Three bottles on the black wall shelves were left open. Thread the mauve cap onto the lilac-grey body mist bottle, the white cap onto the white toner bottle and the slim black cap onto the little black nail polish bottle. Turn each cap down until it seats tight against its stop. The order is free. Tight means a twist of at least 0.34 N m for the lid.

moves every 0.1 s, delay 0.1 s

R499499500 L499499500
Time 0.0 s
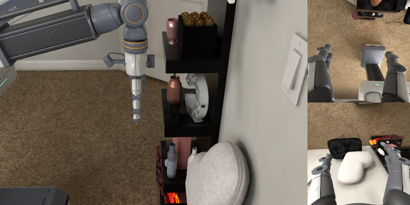C530 R488609438500600500497500600126t500425646i512574647m488574647e464554437 L469584565500600500503500400126t500575645i512426647m488426647e447534558

R499500500
R499502500e500504500 L499502500e500503500
R499506500 L499506499
R499510500e500512500 L499511499e500512500
R499514499e500515500 L499514500e500516500
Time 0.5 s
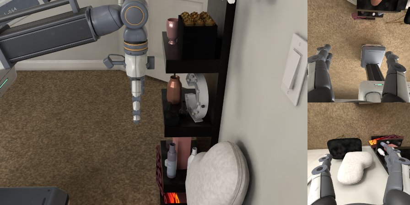C530 R488611438500600500497500600126t500425646i512574647m488574647e464556437 L469587565500600500503500400126t500575645i512426647m488426647e447536558

R499519499e500521500 L499519500e500521500
R499522500e500523500 L499521500e500523500
R499524500e500526500 L499524500e499526500
R499528500e500529500 L499528500e499529500
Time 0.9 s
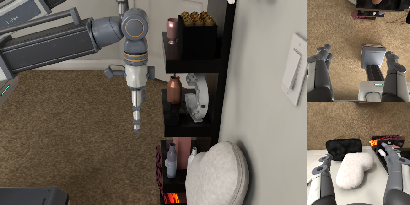C530 R488621438500600500497500600126t500425646i512574647m488574647e464566437 L469596565500600500503500400126t500575645i512426647m488426647e447546558

R499528500e500529500 L499529500e499529500
R499527500e500527500 L499526499e499527500
R499523500e500524500 L499523499e499524500
R499522499e500523500 L499521500e500523500
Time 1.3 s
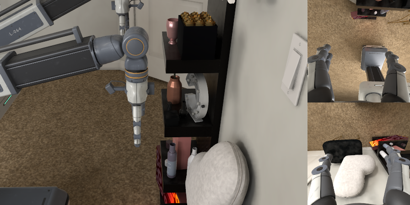C530 R488632438500600500497500600126t500425646i512574647m488574647e464577437 L469607565500600500503500400126t500575645i512426647m488426647e446557558

R499523500e500524500 L499523500e499525500
R499524500e500525500 L499524500e499525500
R499524500e500525500 L499524500e499525500
R499523499e500524500 L499523500e499525500
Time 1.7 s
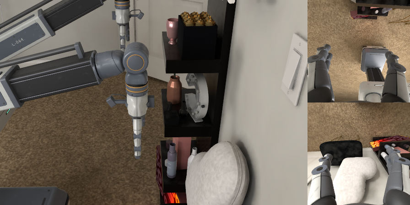C530 R488641438500600500497500600126t500425646i512574647m488574647e464587437 L469616565500600500503500400126t500575645i512426647m488426647e447567558

R499523500e500524500 L499523500e499525500
R500522500e500523500 L499522500e499524500
R500522500e500523500 L499522500e499524500
R499523500e500524500 L499523499e499524500
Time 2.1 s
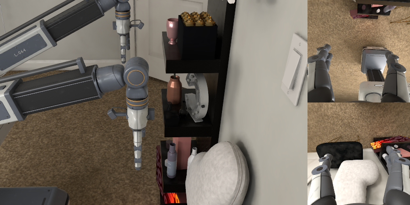C530 R488650438500600500497500600126t500425646i512574647m488574647e464596437 L469626565500600500503500400126t500575645i512426647m488426647e447576558

R499524500e499525500 L499524499e499525500
R499524500e500525500 L499524500e499525500
R499523500e500524500 L499523500e500525500
R499522500e500524500 L499523500e500524500
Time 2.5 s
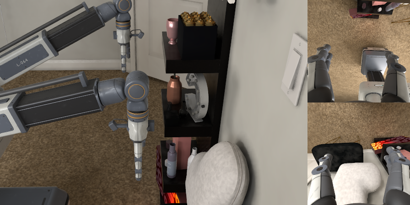C530 R488660438500600500497500600126t500425646i512574647m488574647e464606437 L469636565500600500503500400126t500575645i512426647m488426647e446586558

R499520500e500522500 L499520500e500522500
R499522499e500523500 L499522500e499523499
R499522499e500524500 L499522500e500523500
R500520500e500522500 L499520500e500522500
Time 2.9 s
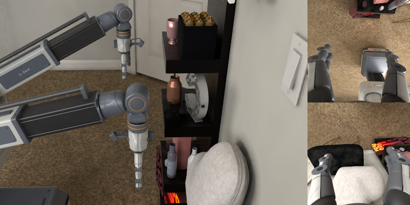C530 R488671438500600500497500600126t500425646i512574647m488574647e464616437 L469647565500600500503500400126t500575645i512426647m488426647e446596558

R500521500e500522500 L499521500e500522500
R499521500e500523500 L499521500e500522500
R499520500e499521500 L499519499e500521500
R499520500e500522500 L499520499e500522500
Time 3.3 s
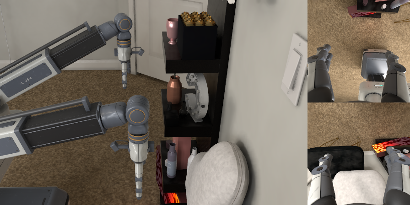C530 R488679438500600500497500600126t500425646i512574647m488574647e464624437 L469654565500600500503500400126t500575645i512426647m488426647e446604558

R499522500e500523500 L499522500e500524500
R499521500e500523500 L500522500e500523500
R500519500e500521500 L500519500e500521500
R500516500e500518500 L499516500e500518500
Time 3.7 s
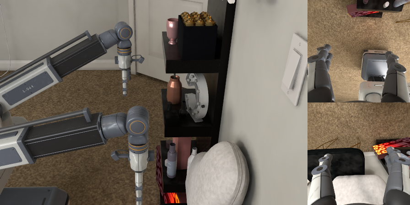C530 R488688438500600500497500600126t500425646i512574647m488574647e464633437 L469664565500600500503500400126t500575645i512426647m488426647e447613558

R499512500 L499511500
R499507500e499509500 L499507500e500508500
R499503499
L499502500
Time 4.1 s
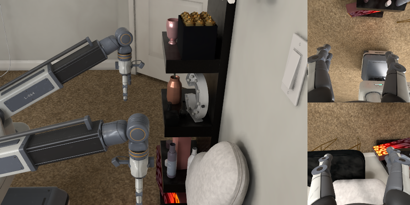C530 R488692438500600500497500600126t500425646i512574647m488574647e464637437 L469668565500600500503500400126t500575645i512426647m488426647e447617558

hold
hold
hold
R501501511501499495500t500505500i500495500m500495500 L504509498500500497500t500495500i500505500m500505500
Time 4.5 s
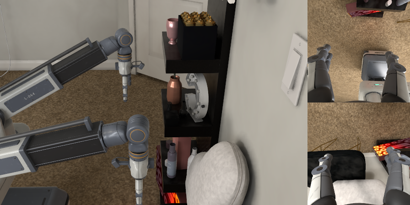C530 R488692437500600500497500600126t500425646i512574647m488574647e464637437 L469668565500600500503500400126t500575645i512426647m488426647e446617558

R503503524502497489500t500512500i500488500m500488500 L510520496500500494500t500488500i500512500m500512500
R504507539504494482500 L518534494500500491500t500488500i500512500m500512500
R505509549505493478500t500510499i500490499m500490499 L523543494500500489500t500490500i500511500m500511500
R506510557505492474500t500507499i500490499m500490499 L527550493500500487500t500493500i500511500m500511500
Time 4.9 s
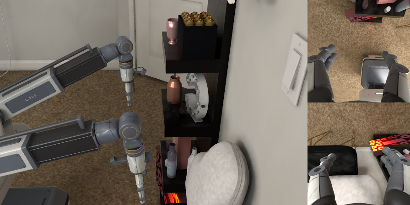C530 R490696454524597507489496599104t500438646i512560647m488560647e453641445 L477683563513599500503500400105t500562646i512440647m488440647e446628556

R507510560506492473500t500506500i500489500m500489500 L528552492501500486500t500494500i500511500m500511500
R508511561506491472500t500506500i500488500m500488500 L528554492501500485500t500495500i500511500m500511500
R508512561506491472500t500506500i500487500m500487500 L528554492500500485500t500494500i500511500m500511500
R508512561506491471500t500507500i500488500m500488500 L530553492500500485500t500493500i500511500m500511500
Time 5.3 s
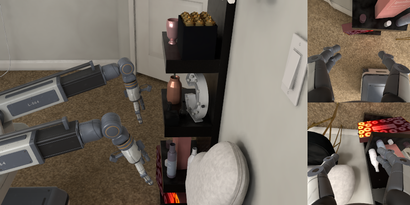C530 R494700479557580518476495597083t500445645i512546646m488546646e438653459 L489705560531595500503500400085t500555646i512453647m488453647e446648553

R509512560506492471500t500508500i500488500m500488500 L533550492500500485500t500492500i500511500m500511500
R512514555506492472500t500509500i500495500m500495500 L537545494501500487500t500491500i500512500m500512500
R515515549506491473500t500509500i500495500m500495500 L540537497500500488500t500491500i500512500m500512500
R517515534505492477500t500509500 L536526499500500491500t500491500i500505500m500505500
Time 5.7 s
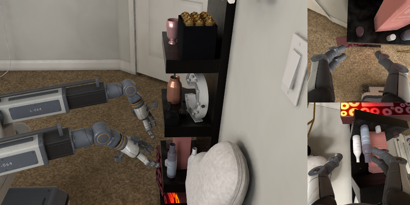C530 R499705498577556530465498594067t500454645i512538647m488538647e429670470 L502720558545589501503500400064t500546646i512465647m488465647e450667551

R516512519504495483500t500509500 L527515500500500494500t500492500i500505500m500505500
R510507507503497490500t500505500i500494500m500494500 L515505499t500489500
R504503502i500499500m500499500 Lt500498499i500503499m500503499
Rt500505499i500496499m500496499 Lt500490498i500510498m500510498
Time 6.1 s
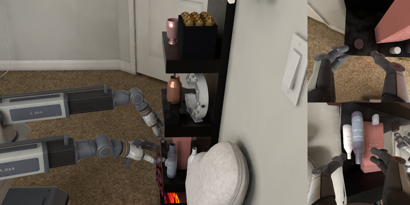C530 R504708503583542536460500592055t500462646i512534647m488534647e430680472 L510725558550587501503500400050t500536646i512470647m488470647e455671551

Rt500501500i500502500m500502500 Lt500495500i500501500m500501500
Rt500501500 Lt500491498i500505499m500505499
L500499500t500499501i500496501m500496501
hold
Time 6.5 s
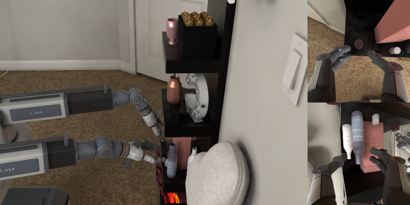C530 R504708503583542536460500592055t500463645i512535647m488535647e430680472 L510725558550587501503500400039t500529645i512473646m488473646e455671551

R499498499 L500498500t500502501
R499497499
hold
hold
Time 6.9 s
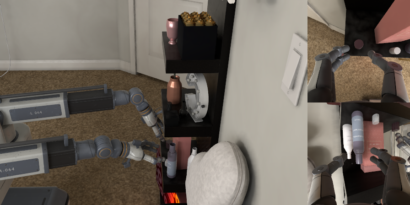C530 R504708503583542536460500592055t500463645i512536647m488536647e430680472 L510725558550587501503500400044t500531646i512470647m488470647e455671551

hold
R505503503 L506506500500500499500
R511508505 L512515500
R517512508499501500500 L515522500
R519511508 L514521500
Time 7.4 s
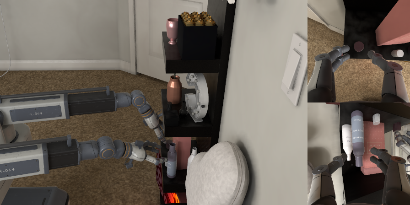C530 R508712506583542535461501592055t500463645i512536647m488536647e434682474 L515731558550586501503500400044t500531646i512470647m488470647e458676551

R520510508 L511517500501500500500
R518508507 L507511500
R513506505 L503505500
R508503504
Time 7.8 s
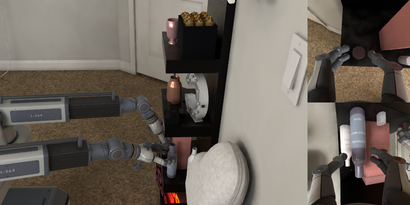C530 R515715508583542535461501592055t500463645i512536647m488536647e441685477 L517736558550587502502500400044t500531646i512470647m488470647e462681551

R504501501
hold
hold
Rt500504500i500496500m500496500 Lt500496500i500504500m500504500
Rt500505500i500495500m500495500 Lt500495500i500505500m500505500
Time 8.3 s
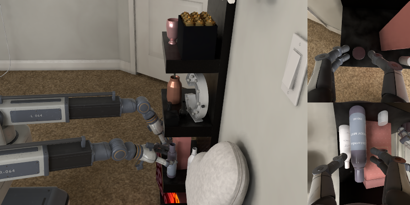C530 R516716508583542535461501592053t500465645i512535647m488535647e442686477 L517736559550587502503500400041t500530646i512471647m488471647e462681551

Lt500495500i500505500m500505500
Rt500505500i500495500m500495500 Lt500495500i500505500m500505500
Rt500505500i500495500m500495500 Lt500495500i500505500m500505500
Rt500505500i500495500m500495500 Lt500495500i500505500m500505500
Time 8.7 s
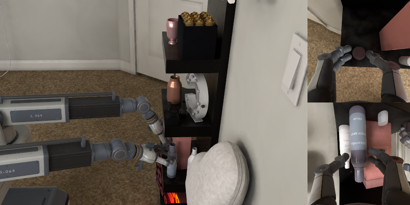C530 R516716508583542535461501592043t500470645i512530647m488530647e442686477 L517736559550586502503500400031t500524646i512477647m488477647e462681551

Rt500505500i500495500m500495500 Lt500495500i500505500m500505500
Rt500505500i500495500m500495500 Lt500495500i500505500m500505500
Rt500505500i500495500m500495500 Lt500499500i500501500m500505500
Rt500499500i500495500m500500499 Lt500491497i500507498m500507498
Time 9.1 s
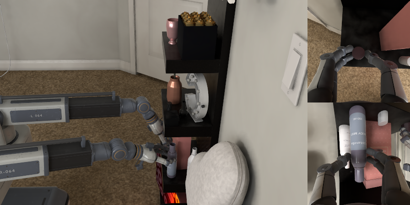C530 R516715508583542535461501592034t500474646i512525647m488526647e442686477 L517736559550586502503500400024t500522646i512480647m488481647e462681551

Rt500506498i500496499m500495499 Lt500481492i500514495m500513495
Rt500516495i500490497m500488497 Lt500477489i500517493m500516493
Rt500526490i500483494m500481494 Lt500482492i500513495m500512495
Rt500526489i500482493m500480493 Lt500482493i500515495m500513495
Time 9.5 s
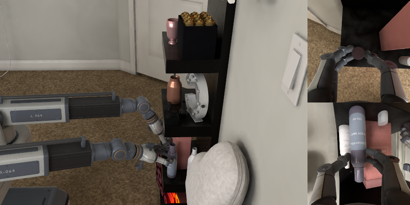C530 R516716508583542535461501592032t500475645i512523647m488525647e442686477 L517736559550587502503500400020t500519645i512481646m488482646e462681551

Rt500526489i500480493m500479493 Lm500514495
hold
hold
hold
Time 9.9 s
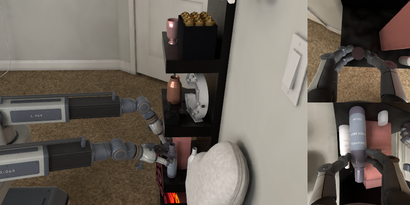C530 R516716508583542535461501592031t500476645i512523646m488525646e442686477 L517736559550587502503500400021t500519645i512481646m488482646e462681551

hold
hold
L499498500
hold
hold
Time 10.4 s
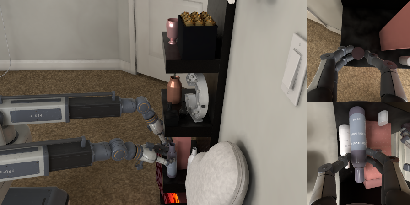C530 R516716508583542535461501592031t500476645i512523646m488525646e442686477 L517736559550587502503500400021t500519645i512481646m488482646e462681551

hold
Rt500513496i500490497m500489497
Rt500499500i500499500m500499500
Rt500499500i500501500m500501500
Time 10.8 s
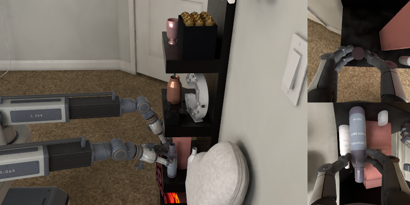C530 R516716508583542535461501592032t500475645i512523646m488525647e442686477 L517736559550587502503500400021t500519645i512481646m488482646e462681551

Rt500498500i500503500m500503500
Rt500498500i500504500m500504500
Rt500497500i500504500m500504500
Rm500502500
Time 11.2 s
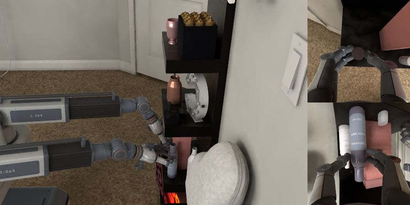C530 R516716508583542535461501592039t500472645i512527647m488529647e442686477 L517736559550587502503500400021t500519645i512481646m488482646e462681551

Ri500502500
R500498500
R502498501t500499500i500501500
Rt500505500i500495500m500495500
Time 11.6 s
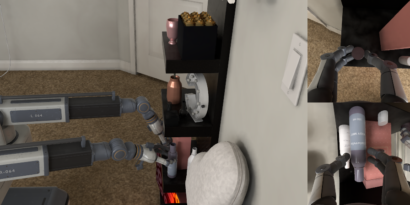C530 R516715509583542535461501592042t500470645i512529647m488529647e442686477 L517736559550586502503500400021t500519645i512481646m488482646e462681551

hold
R500498500m500495500
Rt500501500i500495500m500495500
Rt500505499i500496499m500496499
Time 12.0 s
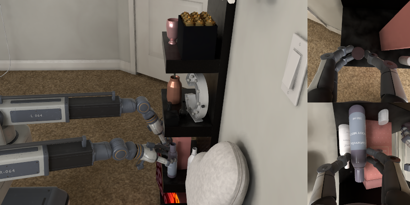C530 R517715509583542535461501592035t500473646i512525647m488526647e443686478 L517736559550587502503500400021t500519645i512481646m488482646e462681551

Rt500516495i500489497m500489497
Rt500525490i500483494m500483494
Rt500527489i500482494m500481494
Rt500526489i500480493m500480493
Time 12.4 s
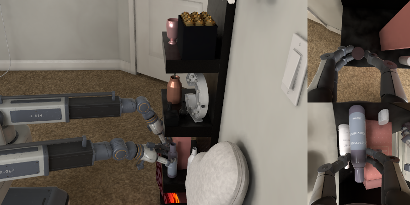C530 R517715509583542535461501592031t500475645i512523646m488524647e443686478 L517736559550587502503500400021t500519645i512481646m488482646e462681551

hold
hold
hold
hold
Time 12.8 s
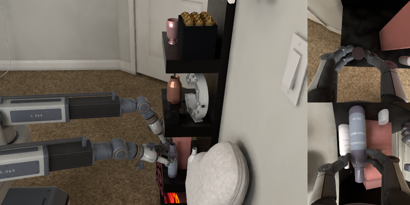C530 R517715509583542535461501592031t500476645i512523646m488524647e443686478 L517736559550587502503500400021t500519645i512481646m488482646e462681551

R499498500
hold
hold
R494490497 L498488499
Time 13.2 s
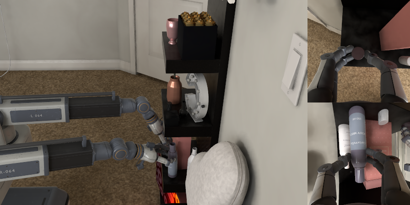C530 R517715509583542535461501592031t500476645i512523646m488524646e443686478 L517736559550587502503500400021t500519645i512481646m488482646e462681551

R486484494 L493478499
R471485488500498500500 L478472499
R459493483500496500500 L462474497
R453496479499491501500 L456472486
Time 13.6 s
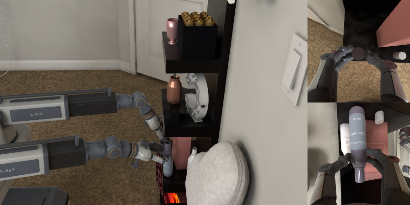C530 R504711504582543538458501591031t500476645i512523646m488524646e433682473 L507725558550586502503501400021t500519645i512481646m488482646e454673550

R453497479499485502500 L460470474500500501500
R455496480499480503500 L468467462500501502500t500480492i500517494m500516494
R457494481499477502500 L474467456500500502500t500478490i500519492m500518493
R465494485499480501500 L477467452500500502500t500476489i500521492m500520492
